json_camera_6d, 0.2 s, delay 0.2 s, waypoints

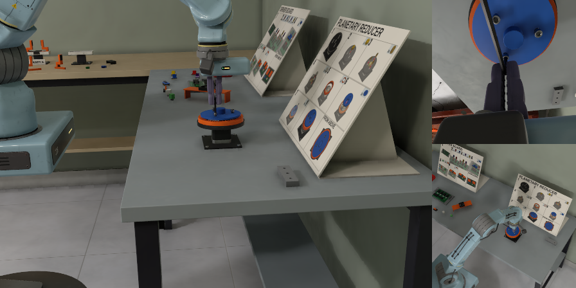R -4 -99 1150, 3 95 30, 100 -5 8, 3. Camera 349, -2 -96 -29
{"arm": {"position": [-0.004, -0.099, 1.150], "rotation": [-0.090, -0.293, 0.952, 0.996, -0.052, 0.078], "gripper": 0.003}}

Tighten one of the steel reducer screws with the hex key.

{"arm": {"position": [-0.002, -0.099, 1.151], "rotation": [0.745, -0.218, 0.630, 0.666, 0.199, -0.719], "gripper": 0.000}}
